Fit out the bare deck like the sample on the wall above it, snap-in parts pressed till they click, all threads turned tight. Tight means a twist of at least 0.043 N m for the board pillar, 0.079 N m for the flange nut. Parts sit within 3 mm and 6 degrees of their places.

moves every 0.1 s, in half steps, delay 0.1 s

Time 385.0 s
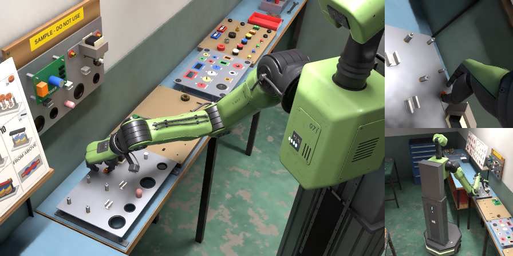C539 R453742496498593537400500495014t514524625i515562625m507544575r490540566e536711523

Rt502532490
R486498497500498500500t502533489
R483498494t503534489
R482500490499496501500t503535488
R483498489500494503500
R482498490500494503500t503535487
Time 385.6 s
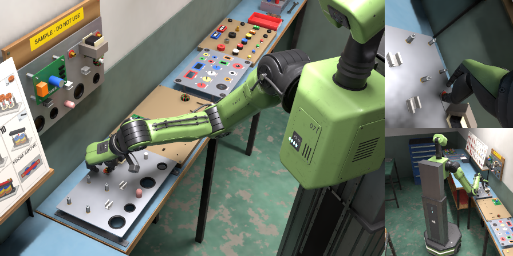C539 R453743495499593537400501494010t516527625i515562625m507544575r490540566e536711522

R483500494
R497502494500496500500t500492503
R513498490500494500500t499479508
R521498487500492500500t499478509
R524500496500496500500t499485505
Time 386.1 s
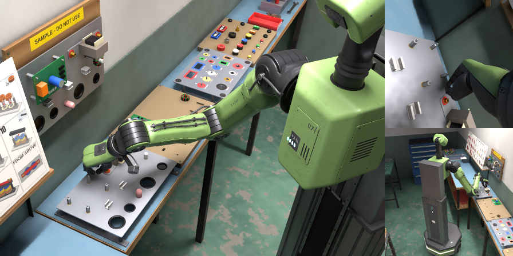C539 R452742492496593537401500489000t516543621i515563626m507544575r490540566e536712521

R523502506500502500500
R514500517500508500500
R503500523500514500500t500498500
R494500517t500499500
R489500509500506500500
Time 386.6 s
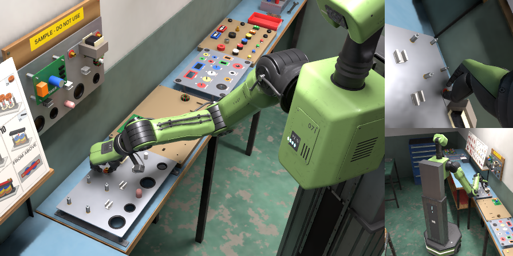C539 R456742496498593537400500494006t515532624i515563626m507544575r490540566e538711524

R486500503
R484500501
R483500503t498504499
R483502503t497507499
R489502503500500500500t496511498
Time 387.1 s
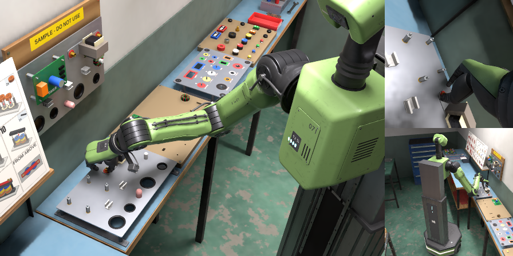C539 R453742496499593537400500496015t518523626i515563626m507544575r490540566e536711523

Rt496515497
Rt496517497
Rt495519496
Rt495520496
R490502501t494521495
R490502499500496503500t494523494
R491502497t494524494
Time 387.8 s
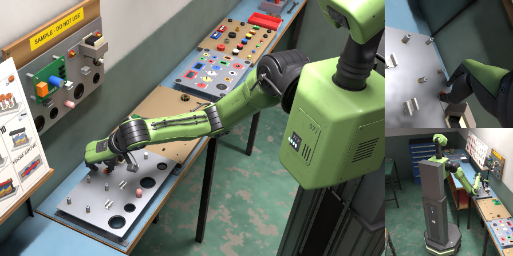C539 R453742496499593537400501497015t517523626i515563626m507544575r490540566e536711523

R491502497500496500500t495525493
R490502496500494500500t495526492
Rt495526492
Rt495526491
Rt495526491
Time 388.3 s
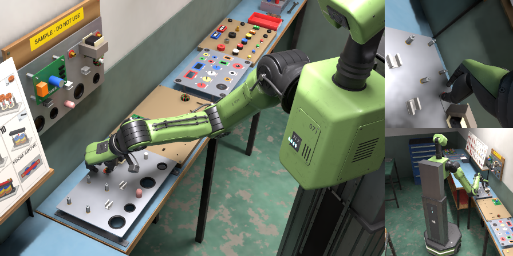C539 R453742495498593537400500494011t516527625i515563626m507544575r490540566e536711522

R487500501t495527491
Rt495527490
R486500500t494527490
R489502500
R489502497501494501500
R487502496t493525490
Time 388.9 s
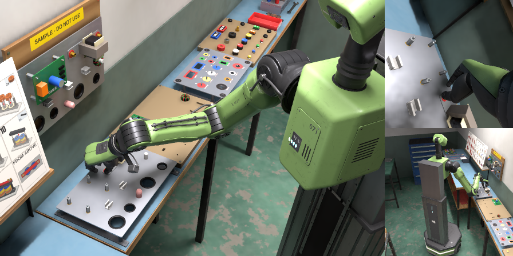C539 R453742494499593537400501494007t517531625i515563626m507544575r490540566e536711522

R487500496500494503500t493525490
R489500494
R497500492500492503500
R507498490501492501500t495525490
R518502498t501498501
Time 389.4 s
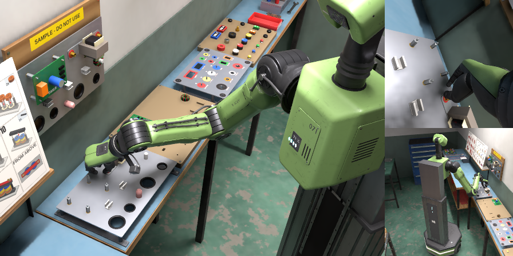C539 R453742493496593537400500490000t510545620i515563626m507544575r490540566e537712521

R524500507500502500500t503484507
R514498517500508500500t503481507
R500500520500510500500t504485505
R490504516500508500500t502487504
R487506513501506499500t500486504
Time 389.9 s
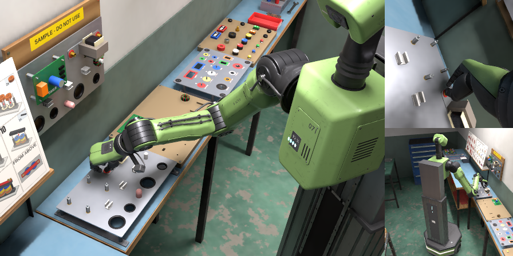C539 R456741495497593537400499493000t515542621i515563626m507544575r490540566e538711524

R489510511501504499500
R489512511t498488503
R487514513501502499500t497489502
R487514513t496490502
R490516513501502499500t495493501
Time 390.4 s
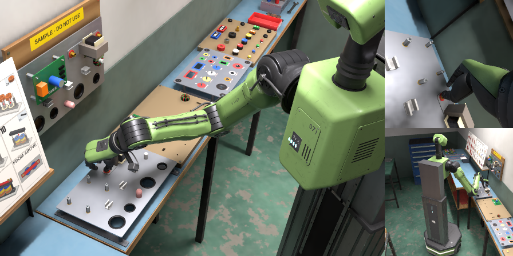C539 R453740495498593537400499496007t518531625i515563626m507544575r490540566e535711523

Rt494495501
R500516514t494498500
Rt493499500
Rt492500500
R500516511t492501500
R499516510500498500500t491501500
R499516510500496500500t491502499
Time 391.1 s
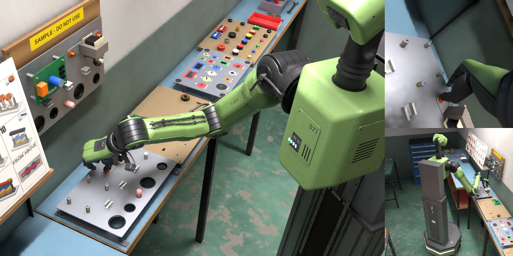C539 R452740495499593537400500497010t517528625i515563626m507544575r490540566e534711522

R499516507501496499500t492503499
R499516507501496499500t492504499
R497514509t493504499
Rt493505499
Rt494506498
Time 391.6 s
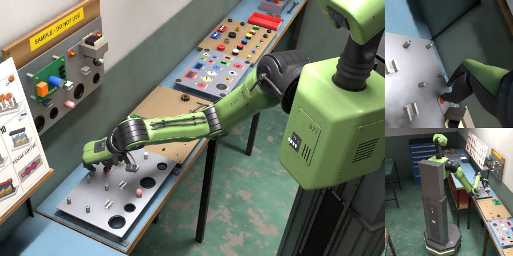C539 R452741494498593537400500495010t514528625i515563626m507544575r490540566e535711521

hold
Rt494507498
R497512509t494508498
R496512507500496500500
R494512503t495509498
R494512503500494500500
R494512503t497510497
R497510500500496500500t498512497
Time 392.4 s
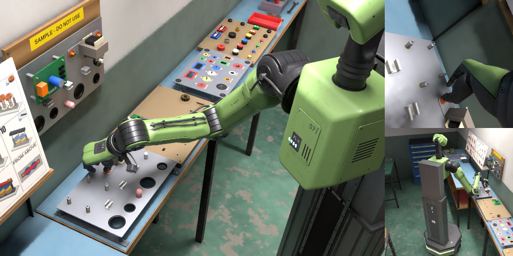C539 R452741493498593537400500493011t512527625i515563626m507544575r490540566e535711521

R504510496500492500500
R510508493500490500500t500512497
R518506498t502512497
R523504508499502501500
R516502521499510501500t504499501
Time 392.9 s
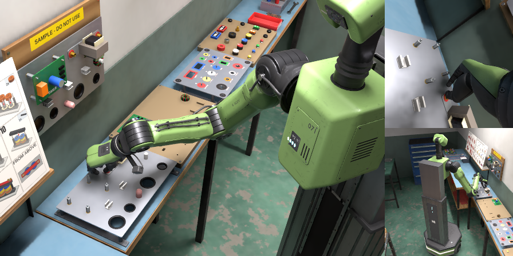C539 R455742493496593537401500489000t511539622i515563626m507544575r490540566e537712522

R507500530500516500500t503493502
R504502527501514499500t502490503
Rt499488504
Rt497487504
Rt495484504
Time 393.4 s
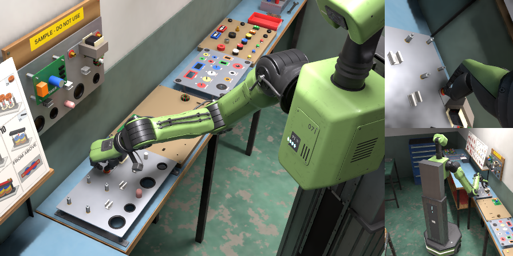C539 R456741496499593537400499498000t519544621i515563626m507544575r490540566e538710525

R503510506t494482505
R501510501501498499500t493480505
R500512497501494499500t493479505
R496512501t493476505
R493510507501502499500t494475504
R492512511t495475504
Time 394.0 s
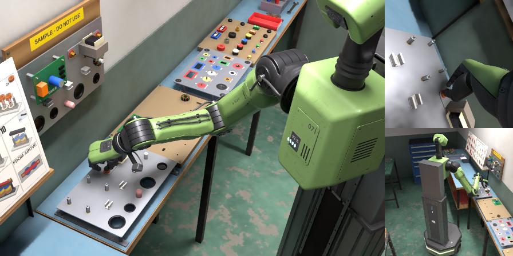C539 R455741495497593537400499495000t516539622i515563626m507544575r490540566e537711524

R490514513t494476503
R492514514500502497500t494478502
R492516514
hold
Rt493486501
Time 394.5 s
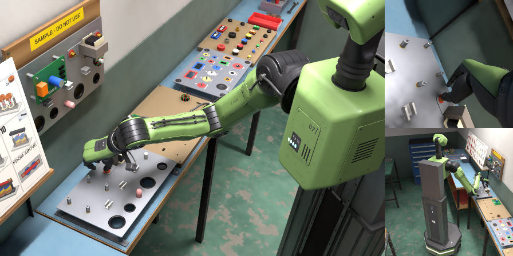C539 R451740495498593537400499497012t516526625i515563626m507544575r490540566e535711522

R504516516501500499500t493488501
Rt493490501
Rt493491501
R504518513t493492500
R503518511501498499500t492492500
R503518508501496499500t493492500
R501516507501496499500t493495500
R501516507501496499500t494496500
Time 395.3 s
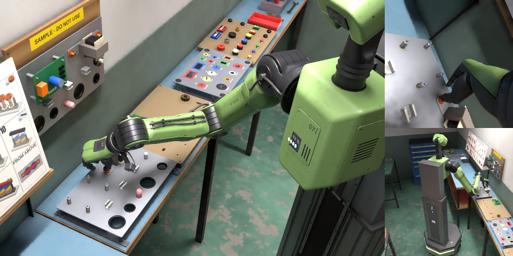C539 R451740495498593537400499497012t514526625i515563626m507544575r490540566e534711522

Rt495497500
Rt496498500
Rt496499500
Rt496500500
Rt497501500
R500514508501498499500
R499514504501496499500t497502500
R497514503500496500500t498503500
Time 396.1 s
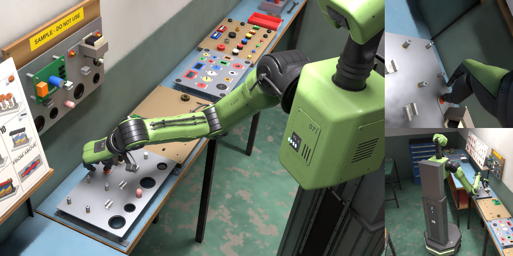C539 R452741494498593537400500495011t513527625i515563626m507544575r490540566e535711521

R499512501500496500500
R499512501500496500500t500505499
R500512500500496500500t502505499
R507510496500494500500t503506499
R514510494499492501500t505506499
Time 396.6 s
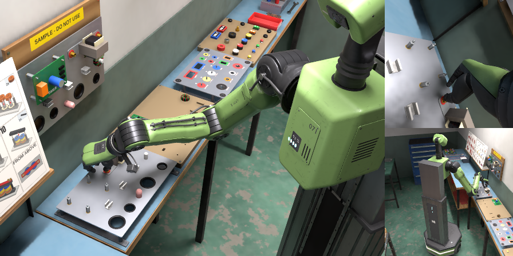C539 R452741493498593537400501492010t510528625i515563626m507544575r490540566e535712520

R521508498t506505500
R524504510500502500500t506504500
R514500523500510500500t502500500
R506498528500516500500t500498500
R502500521500512500500
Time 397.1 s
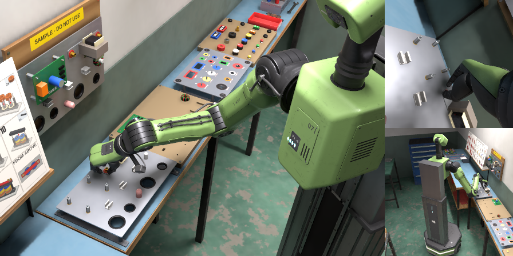C539 R456742495497593537400500492004t516534624i515563626m507544575r490540566e539711524

hold
hold
hold
hold
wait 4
R497502494500496500500
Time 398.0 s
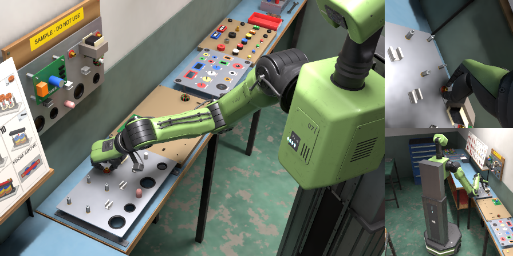C539 R457742497499593537400500497006t515532624i515563626m507544575r490540566e538710526

R496504490500494500500
R491502494
R489502500
R486500503
R484500501500502500500
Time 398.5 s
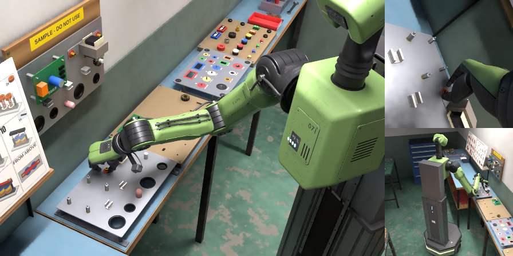C539 R455743496498593537400500495010t516528625i515563626m507544575r490540566e538711525

R483502503t499505499
R483502503t498508499
Rt498512498
Rt498516497
Rt497518497
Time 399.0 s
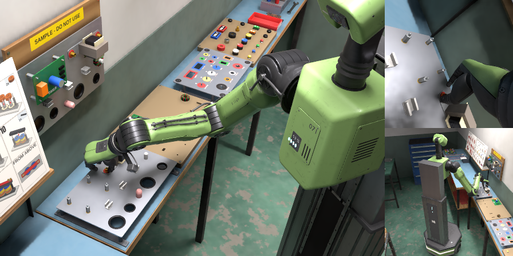C539 R453742496499593537400500496018t517520626i515563626m507544575r490540566e536711523

Rt497520496
Rt497522495
R492502503t496523495
R492502500t496524494
R490502499500496500500t496525493
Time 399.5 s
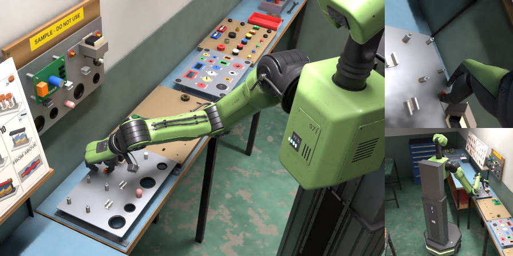C539 R453742496499593537400501496015t517523626i515563626m507544575r490540566e536711523

R489502497t496526493
R489502497500496503500t497527492
R489502497500496503500t496528491
Rt497528491
Rt497529490
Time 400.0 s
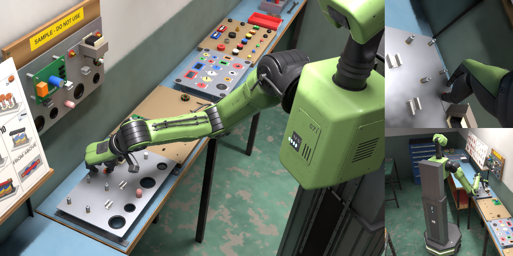C539 R453743495498593537400500494012t516526625i515563626m507544575r490540566e536711522

hold
Rt495527490
Rt494526490
R489502503
R492502500501496501500t493526490
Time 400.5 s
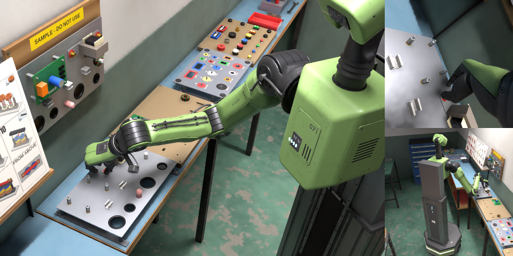C539 R453742495498593537400501494007t518531625i515563626m507544575r490540566e536711522

R497502500
R506500500501496501500t493526490
R513500501501496501500t493524490
R513498504t493520491
R507496516500506503500t493514493
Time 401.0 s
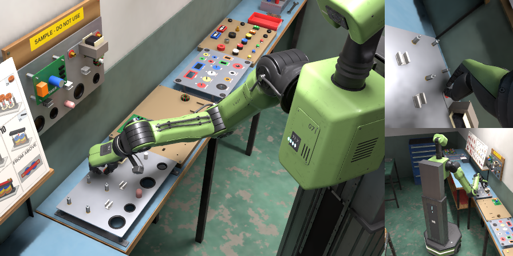C539 R456743494498593537400501492000t516543622i515563626m507544575r490540566e538712523

R502494524501512501500
R497496520t493510494
Rt491507495
Rt489505496
Rt488502498
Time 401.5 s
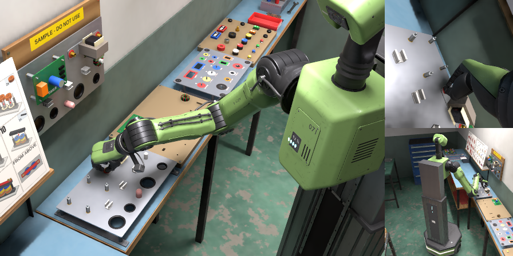C539 R457742496499593537400500497000t519545620i515563626m507544575r490540566e539710525

Rt487500499
Rt487500499
Rt498494502
Rt506489505
Rt509488505
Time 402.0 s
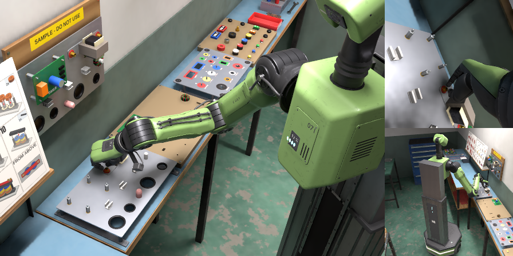C539 R457742498499593537400500497000t506542620i515563626m507544575r490540566e538710526

R501498499
R506486491497502500500
R515468479497506500500
R539464452490498499500
R567474423484488499500
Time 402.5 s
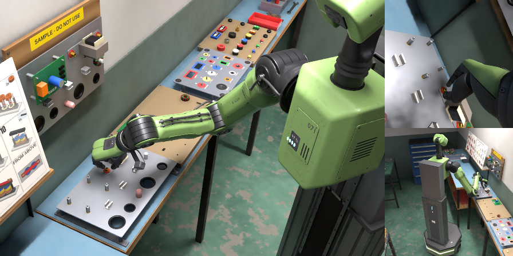C539 R459738494500594535400500499006t515532624i515563626m507544575r490540566e538710525

R570484423483484497500
R555490439486488497500
R531496463490494499500
R511500486496498499500
R501502496
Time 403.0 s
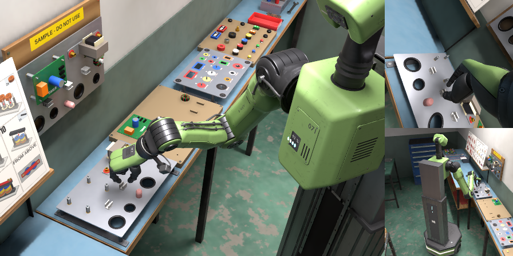C539 R473734478498597524401500489006t515532624i515563626m507544575r490540566e545717518

hold
hold
B500500496
B500500486
B500500471
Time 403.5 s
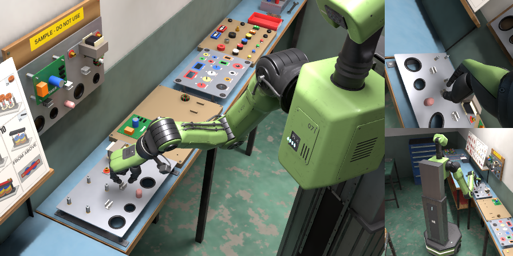C539 R473735479498597524401501490006t515532624i515563626m507544575r490540566e546717517

R501500501 B500500458
B500500448
R501500501 B500500439
R501500501 B500500432
B500500428
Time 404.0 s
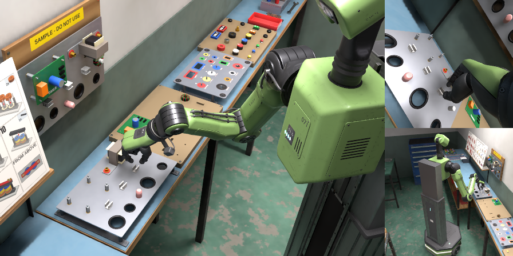C539 R480735502503597523400501509006t515532624i515563626m507544575r490540566e557717526

B500500426
B500500426
B500500429
B500500435
B500500443
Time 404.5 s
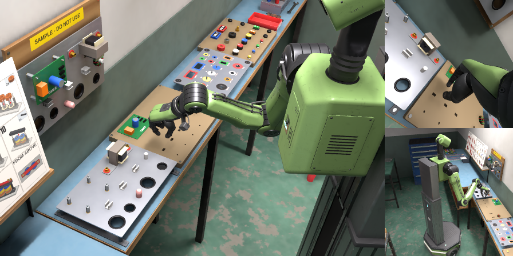C539 R498735534509597522407501536006t515532624i515563626m507544575r490540566e579717535

B500500452
B500500463
B500500476
R499498499 B500500489
hold
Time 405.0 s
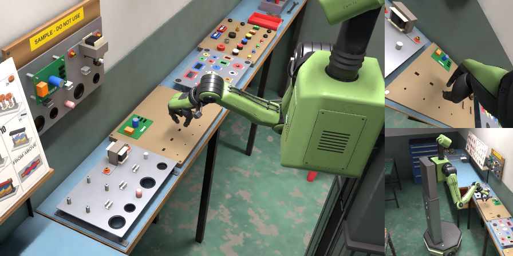C539 R511735548512597520413501549006t515532624i515563626m507544575r490540566e593717538

R497500500
hold
R500500500
hold
hold
R479500487496498504500
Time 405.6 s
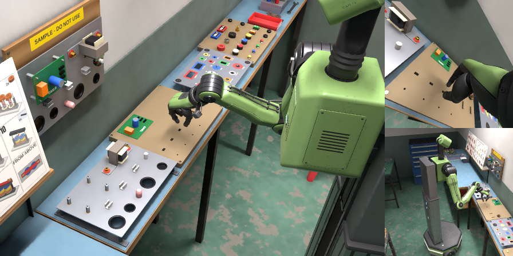C539 R510735548512597520413501549006t515532624i515563626m507544575r490540566e593717538

R455500475490496507500
R432498461487494510500
R413498451484492510500
R405500445484490510500
R401500444484488510500
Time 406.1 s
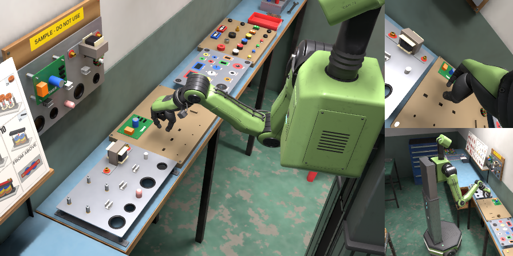C539 R493735538504599510410499544006t515532624i515563626m507544575r490540566e581721528

R405500445483490509500
R412500450484494507500
R432502461486500506500
R456502473487504504500
R480502486493504501500
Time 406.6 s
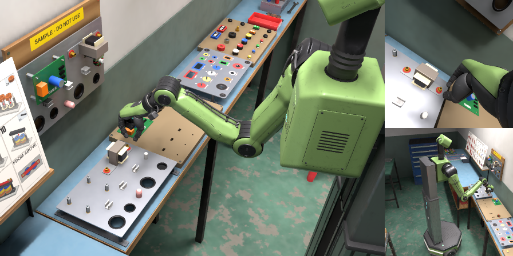C539 R470735525498600496408500539006t515532624i515563626m507544575r490540566e561720514

R494500494
hold
R500500500
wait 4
R500516500500500500500
R501532501
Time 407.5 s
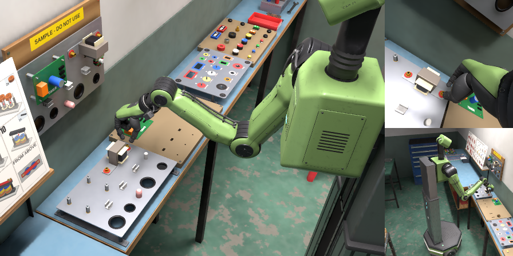C539 R469735524497600494408500540006t515532624i515563626m507544575r490540566e558719513

R501534501
R501528501
R506516506500502500500
R506504511500504500500
R486498509
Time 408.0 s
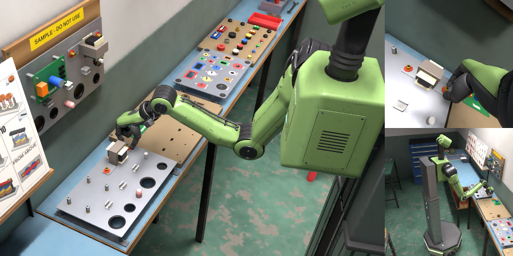C539 R469742525498600493409500541006t515532624i515563626m507544575r490540566e562721512

R465500499500496500500
R477500475500488500500
R504500456500486500500
R532500476500496500500t505508499
R547500510500508500500t502503500
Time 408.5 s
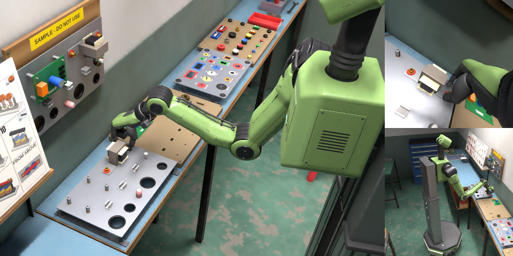C539 R467742521498600493407501536009t514529625i515563626m507544575r490540566e559720510

R526500539500516500500t500501500
R496504550500516500500
R469502528500506500500i500493499
R455498492500492500500t500499500
R474498461500484500500i500499500
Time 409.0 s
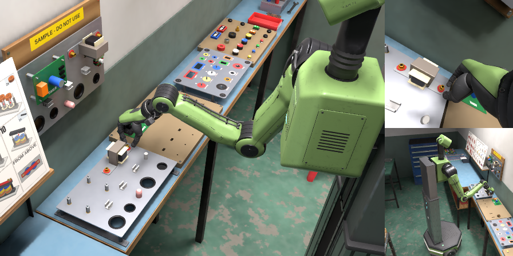C539 R469743528497600493410500544006t515532624i515563626m507543575r490540566e561720514

R505498449500484500500
R532500473499494501500t508506500
R547502510500508500500t504503500
R526500539500516500500t501501500
R495502551500518497500
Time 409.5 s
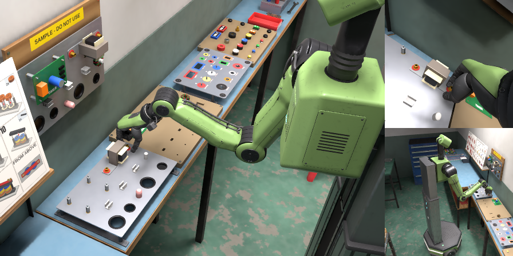C539 R471742522497600494407499538007t515532624i516564626m507543575r490540566e564722510

R470502527499506499500i500493498
R456498490500492500500i500498499
R474498461500484500500
R505498449501484501500i500501500
R534500474500494503500t508506499
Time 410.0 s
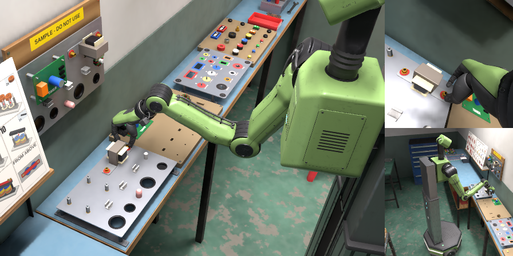C539 R466742524498600494408501538011t507526625i516561625m507543575r490540566e558719512

R545502511500508500500
R524500541500516500500t501501500
R495502551500518497500
R470502527499506499500t500499500i500493499
R456498490500492500500i500498500
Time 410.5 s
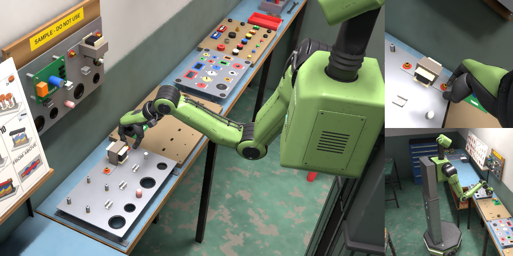C539 R471742527497600494410500544006t515532624i516564625m507543575r490540566e563721514

R474498461500484500500
R505498449500484500500t503502500
R532498473499494501500t508506500
R545500511500508500500
R526502539500516500500t501501500
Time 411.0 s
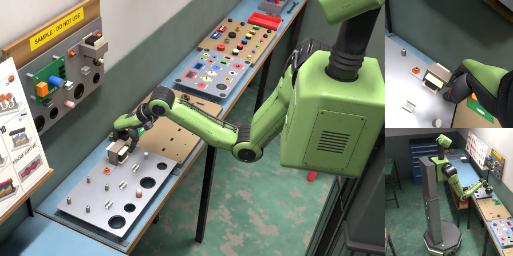C539 R469742521498600493407500536007t515531624i516562625m507543575r490540566e561721509

R495504551500518500500
R469502528500506500500
R456498493500492500500
R476498459501484499500
R505498449500484500500
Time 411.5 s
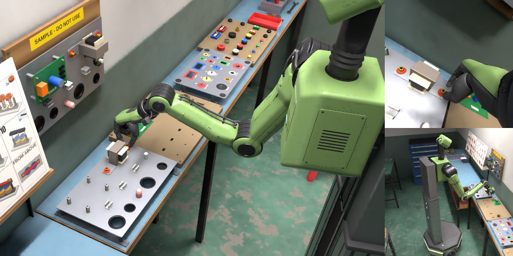C539 R466742527497600494409500541008t512529625i516562625m507543575r490540566e559719513

R532500473499496501500t508506500
R547500510500508500500t502503500
R526500539500516500500t500501500
R495502551500516500500i499497499
R469502528500506500500t500499500i500493499
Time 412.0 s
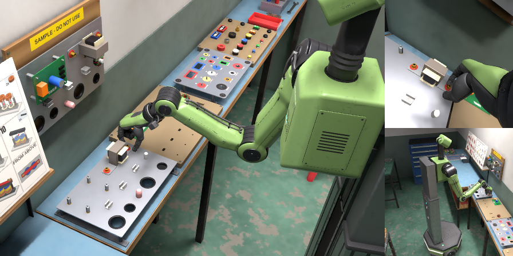C539 R471742524497600494409500541009t515532625i516568627m507543575r490540566e564721512

R456498493500494500500i500498500
R474498461501484499500
R505498449500482500500i499500500
R532500473499494501500t508506500
R547502510500508500500
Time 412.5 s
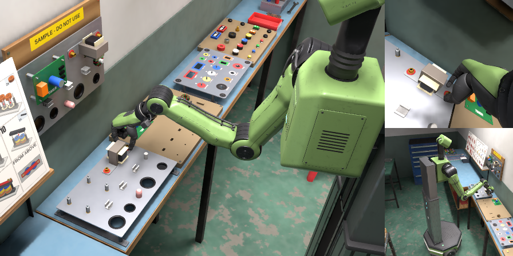C539 R467742522498600494407500535009t513529625i516561626m507543575r490540566e559720510

R526500539500516500500t501501500
R496502552499518499500
R470502527499506499500t500499500i500493498
R456498490500492500500i500498499
R474498461500484500500
